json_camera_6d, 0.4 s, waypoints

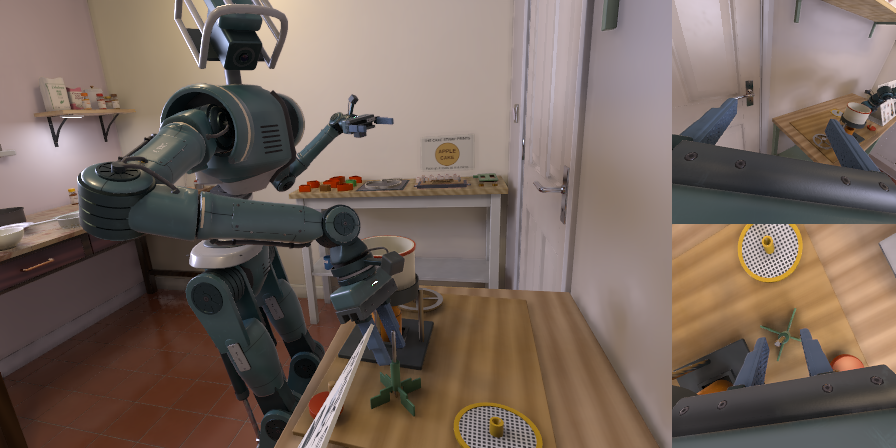R 84 195 608, 41 91 2, -55 27 -79, 40. L 136 -328 1288, 59 23 -78, -80 34 -50, 110. Base. Camera 454, -9 -96 -27
{"right": {"position": [0.084, 0.195, 0.608], "rotation": [0.727, -0.308, -0.614, -0.554, 0.267, -0.789], "gripper": 0.040}, "left": {"position": [0.136, -0.328, 1.288], "rotation": [-0.146, -0.911, -0.386, -0.797, 0.340, -0.500], "gripper": 0.110}, "base": [0.000, 0.000, 0.000]}

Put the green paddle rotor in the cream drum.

{"right": {"position": [0.091, 0.221, 0.612], "rotation": [0.726, -0.308, -0.615, -0.554, 0.267, -0.788], "gripper": 0.040}, "left": {"position": [0.135, -0.328, 1.288], "rotation": [-0.146, -0.911, -0.386, -0.797, 0.340, -0.500], "gripper": 0.110}, "base": [0.000, 0.000, 0.000]}
